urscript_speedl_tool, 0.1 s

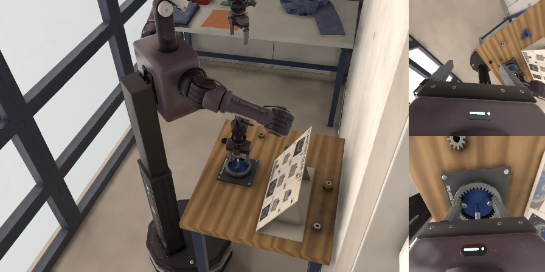R 64 1370 1286, 0 100 -1, 95 0 -32, 70. L 96 947 1702, 0 100 0, 49 0 -87, 110. Base. Camera 1428, -5 68 73, 100 7 0

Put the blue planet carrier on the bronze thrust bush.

speedl(in_tool([0.008, 0.005, 0.010, 0.00, 0.00, 0.00]), a=5) # right
rq_move(70) # right
speedl(in_tool([0.000, 0.000, 0.000, 0.00, 0.00, 0.00]), a=5) # left
rq_move(0) # left
set_base([0.000, 0.000, 0.00])
